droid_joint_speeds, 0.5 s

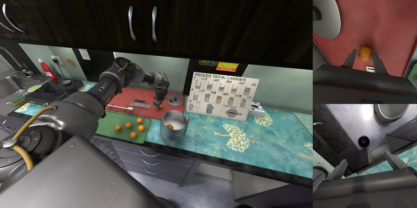R joints -5 132 -6 120 -57 30 128, 355 -523 327, 0 0 -100, 0 100 0, 110. L joints 88 27 -122 64 -55 -5 -140, 668 369 33, 24 19 -95, -97 5 -24, 48. Torso joints 804. Base. Head 33 44. Camera 119 44 664, 61 39 -69, 54 -84 0

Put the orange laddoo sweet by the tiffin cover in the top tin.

[0.00, 0.00, 0.00, 0.00, 0.00, 0.00, 0.00, 0.00, -0.07, 0.08, 0.03, -0.46, 0.17, 0.90, -0.54, 0.56, 0.000, 0.000, 0.000, 0.000, 0.00, 0.00]
